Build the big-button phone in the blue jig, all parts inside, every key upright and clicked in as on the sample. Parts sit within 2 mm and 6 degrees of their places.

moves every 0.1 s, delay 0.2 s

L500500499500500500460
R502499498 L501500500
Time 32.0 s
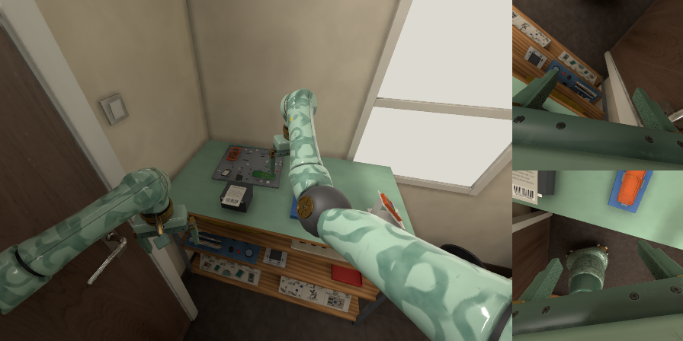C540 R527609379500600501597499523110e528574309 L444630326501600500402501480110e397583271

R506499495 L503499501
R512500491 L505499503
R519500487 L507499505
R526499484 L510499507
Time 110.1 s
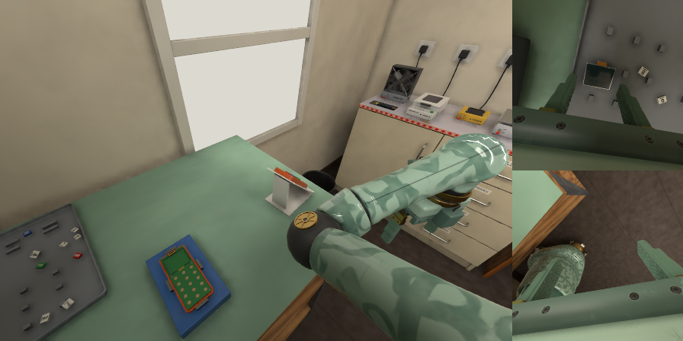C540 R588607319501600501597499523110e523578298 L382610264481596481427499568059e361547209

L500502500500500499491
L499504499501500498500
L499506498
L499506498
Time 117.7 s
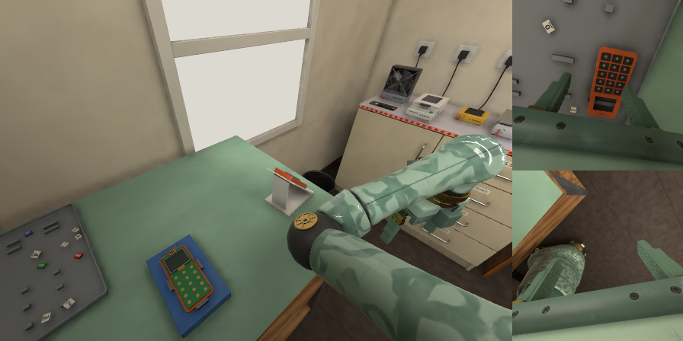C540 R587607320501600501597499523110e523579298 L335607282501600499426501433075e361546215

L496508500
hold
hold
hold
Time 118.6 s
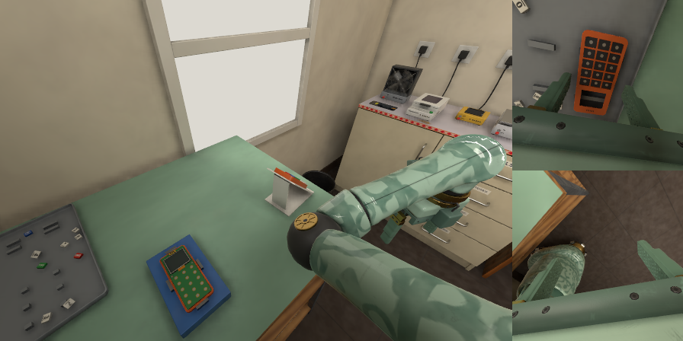C540 R587607320501600501597499523110e523579298 L329611282500600500427500432075e361548216

L500504500
L500504500
L501503500
L501501500500500500460
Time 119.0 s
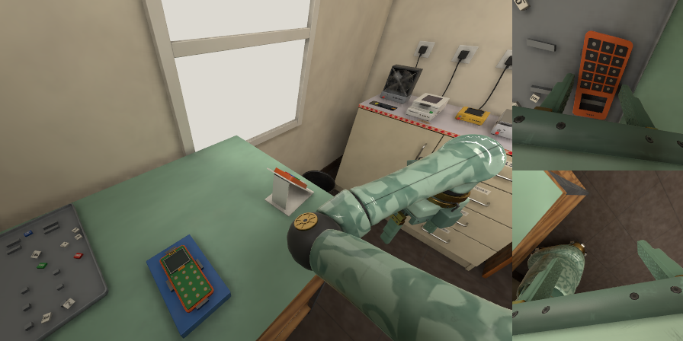C540 R587607320501600501597499523110e523579298 L330613282500600500428500430066e361548217

L500500499500500500460
L500499499500500500460
L500499499500500500490
L501497500500500500490
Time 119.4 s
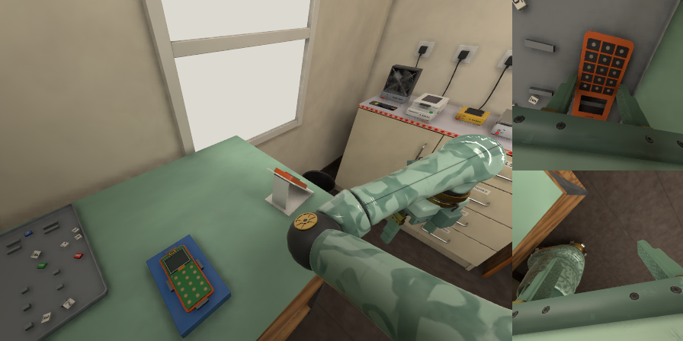C540 R587607320501600501597499523110e523579298 L330614282500600500428500430057e361548217

L501490500500500500490
L503482500
L513478501
L526478503
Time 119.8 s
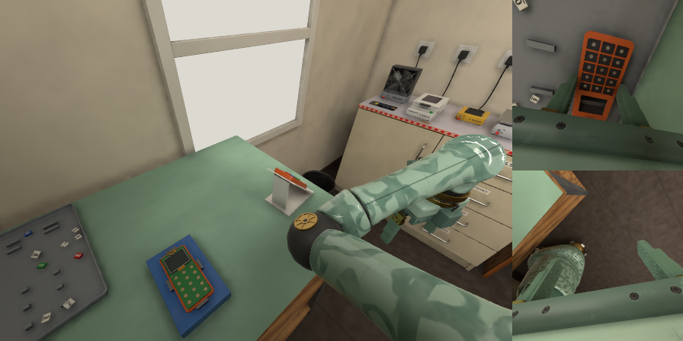C540 R587607320501600501597499523110e523579298 L330611282500600500428500430057e361547216

L541486505
L553495506
L559499507500501499500
L562500508
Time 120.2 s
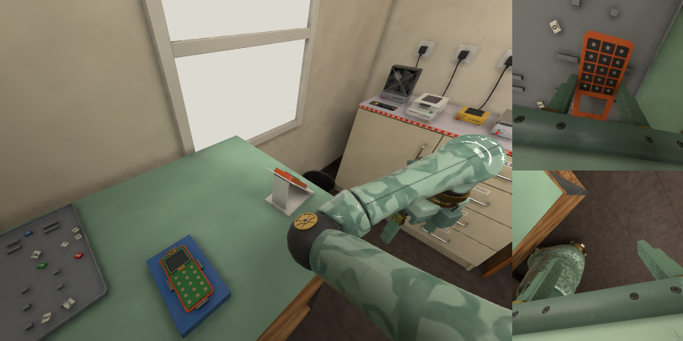C540 R587607320501600501597499523110e523579298 L341604283500600500428500430057e361546213

L563500508500501499500
L564500508e500499515
L563500508499501499500
L563499508499502499500
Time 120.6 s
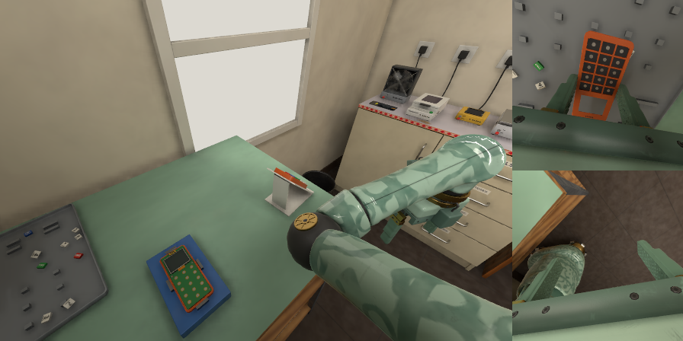C540 R587607320501600501597499523110e523579298 L367603286500600501427500431057e361546213

L563500507
L563500508500501499500
L564500508500502499500
L562500508
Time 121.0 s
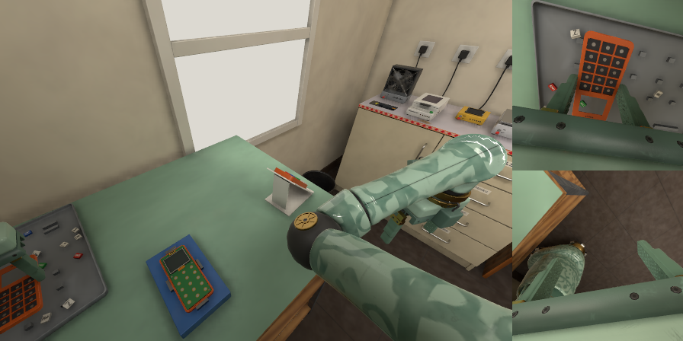C540 R587607320501600501597499523110e523578298 L394603289500600500426499432057e362546224

L562500508
L563499508500501500500
L563499507
L563499507501501499500
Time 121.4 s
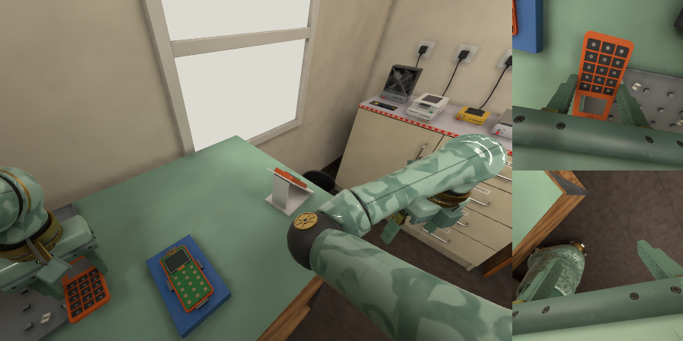C540 R587607320501600501597499523110e523578298 L422603292500600499425499434057e368548244

L559500507
L554500507500501499500
L542499505
L530500503
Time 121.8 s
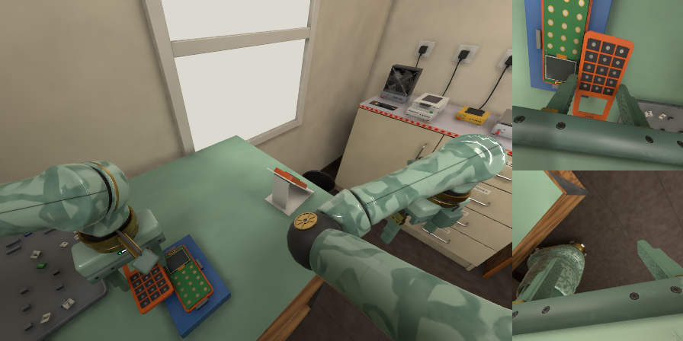C540 R587607320501600501597499523110e523578298 L452603296499600499424499435057e387546270

L516503502
L506504501
L502503500
hold
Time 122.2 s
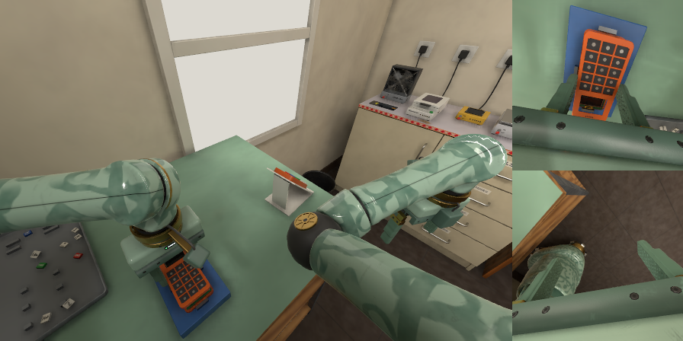C540 R587607320501600501597499523110e523578298 L462604297500600499424499435057e393545275

hold
hold
L500502500
L500504500e500508499
L500505499
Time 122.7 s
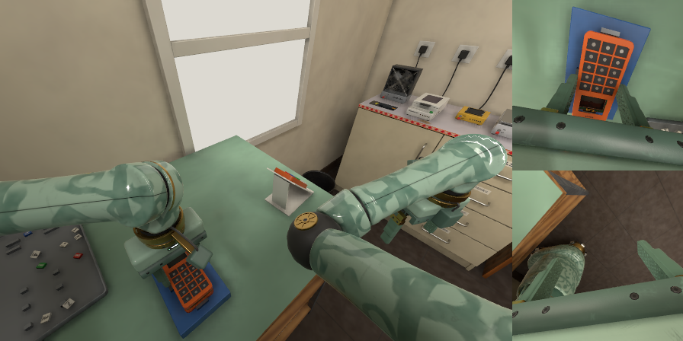C540 R587607320501600501597499523110e523578298 L463605297500600499424500435057e393546275

L499505500
L500505500
L500503499
L500502499
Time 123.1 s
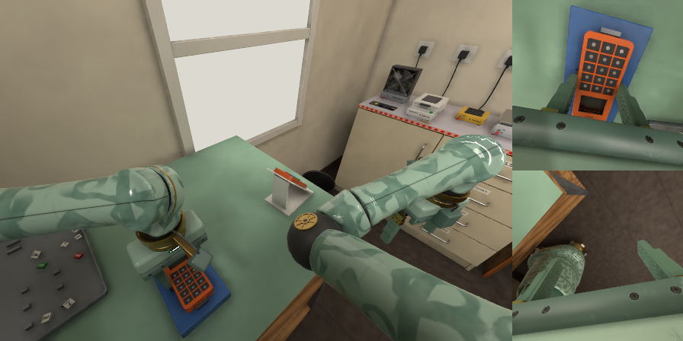C540 R587607320501600501597499523110e523579298 L463607297500600499424500435057e393549275

L500502500
L500503500
L500504499
L500506499
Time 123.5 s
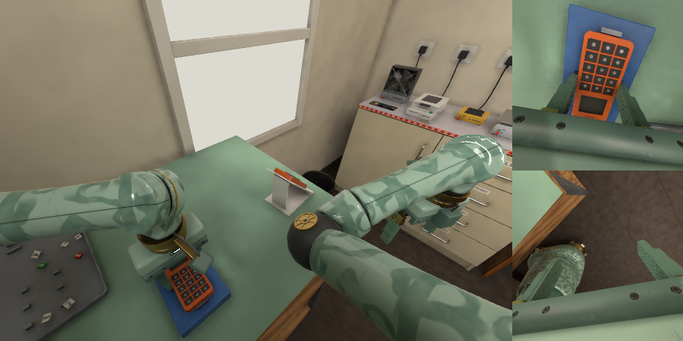C540 R587607320501600501597499523110e523579298 L463609297500600499424500435057e394550275

L500508499
L500509499
L500511499
L500511499
L500512499
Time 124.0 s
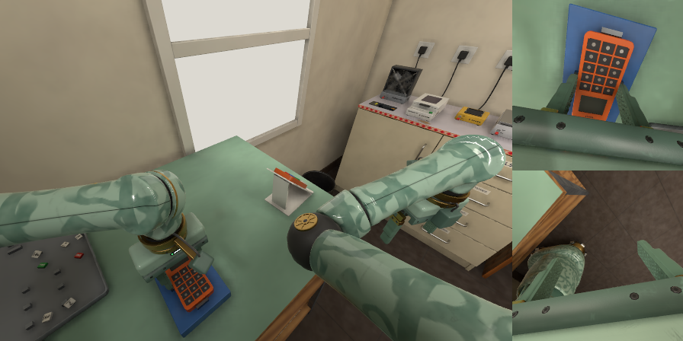C540 R587607320501600501597499523110e523579298 L463609298500600500424500435057e393551275

L500513499
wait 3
L500509499
L500505499
L500502499
L500500499
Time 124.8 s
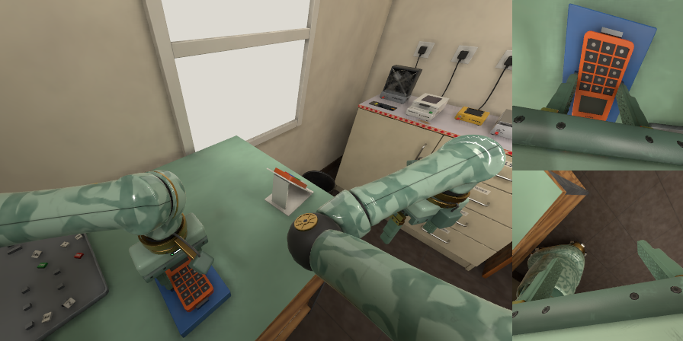C540 R587607320501600501597499523110e523579298 L463609298500600500424500435057e393550275

hold
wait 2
L500500500500500499510
hold
L500499499
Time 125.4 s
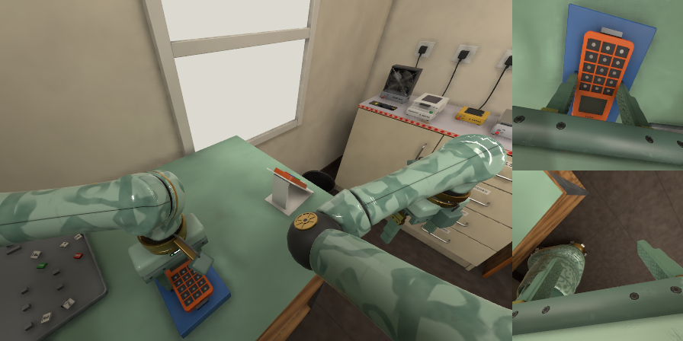C540 R587607320501600501597499523110e523578298 L463609297500600500424500435057e393550275

L499494499
L495489500
L483491501500503500500
L469496502500506500463
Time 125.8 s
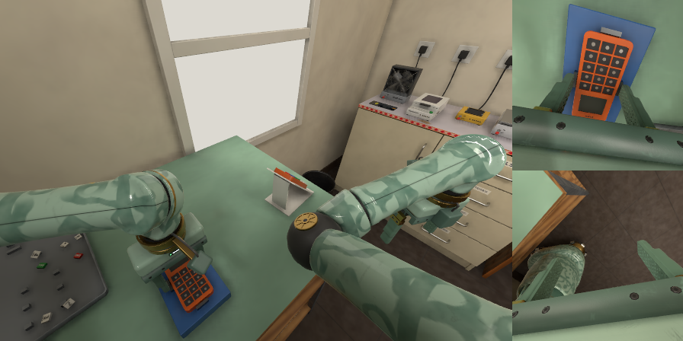C540 R587607320501600501597499523110e523579297 L463608297501600500424501435067e393550275

L453499504500509500500e470506471
L442500505500513501500e466508463
L437500505500516501500e468506460
L436499505500519501500e472505460
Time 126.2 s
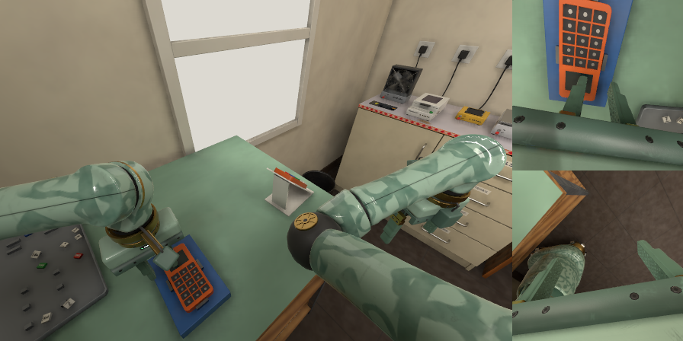C540 R587607320501600501597499523110e523579298 L449605299501600500419501442030e383549267

L437500505500521501500
L436500506500521501500
L436500505500519501500
L437500505500516501500
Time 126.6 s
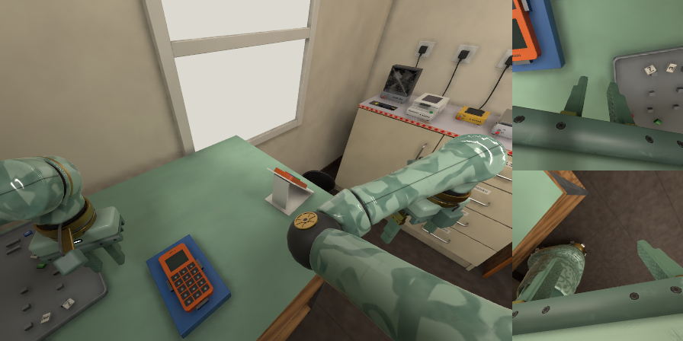C540 R587607320501600501597499523110e523578298 L422605301501600500406501467030e371552249

L441500505500514501500
L446501505500511501500
L458506504500508500500
L471511503500505500500
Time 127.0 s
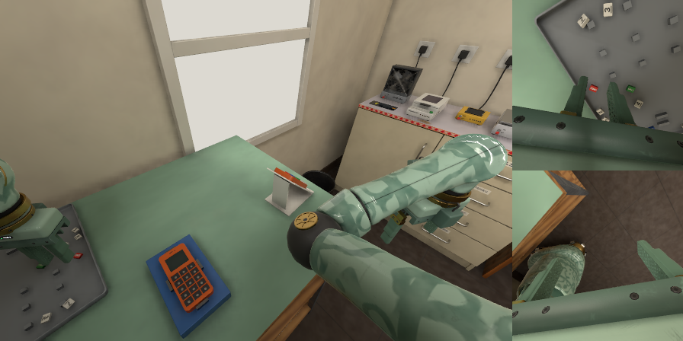C540 R587607320501600501597499523110e523578298 L394605304501600500400501492030e366552237

L486512501501503501500
L496509501
L500505500
hold
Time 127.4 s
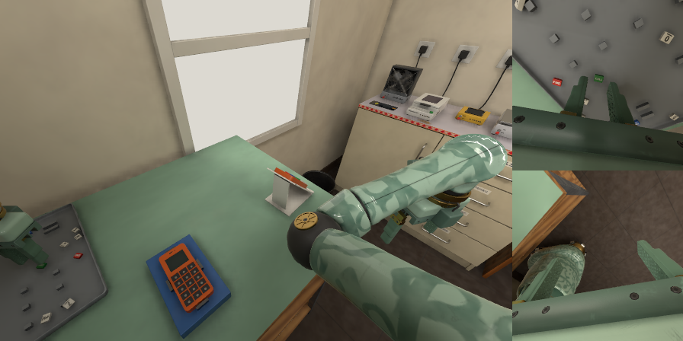C540 R587607320501600501597499523110e523578298 L381610305501600500400501501030e365553234

hold
hold
L500505500500500500491
L500511500
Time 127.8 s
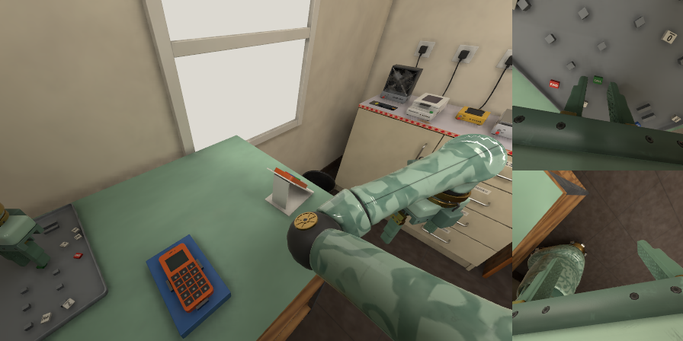C540 R587607320501600501597499523110e523578298 L381611306500600500400500501030e365554234

L500511500
L500506500
L501502500
L501500499500500500479
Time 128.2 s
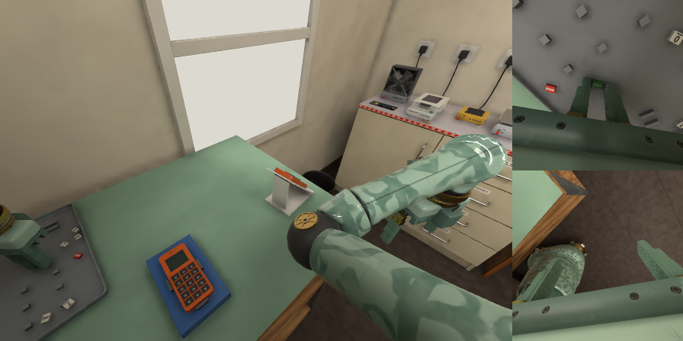C540 R587607320501600501597499523110e523578298 L381615306501600500400501501021e365555234

L500500499
hold
hold
L501498500
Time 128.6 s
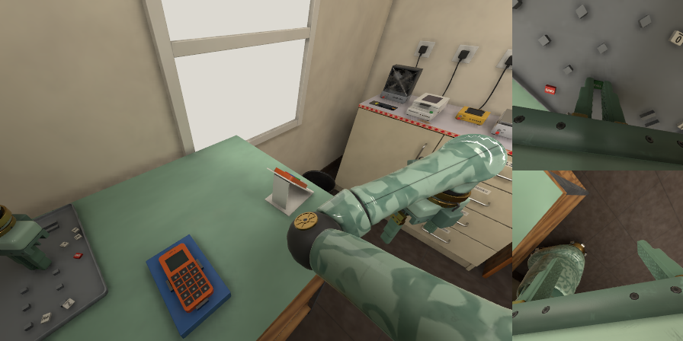C540 R587607320501600501597499523110e523578298 L381615306501600500400501501013e365556235

L501491500500501500500
L502482499500503500500
L510475498500510500500
L520473497500519500500
L533481496500531501500
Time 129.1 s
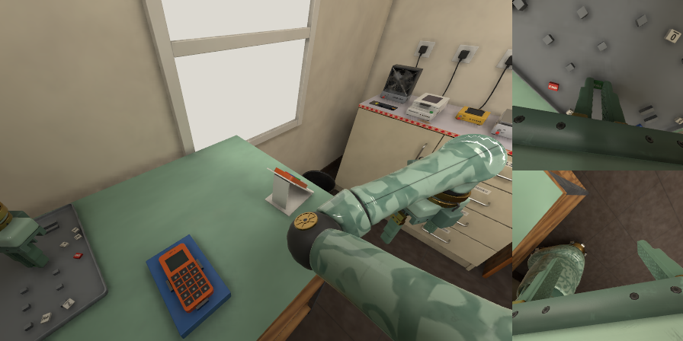C540 R587607320501600501597499523110e523578298 L381611306501600500400501503013e365554234

L544493494499540501500
L551499493499544500500
L554500494499545499500
L555500494500546499500
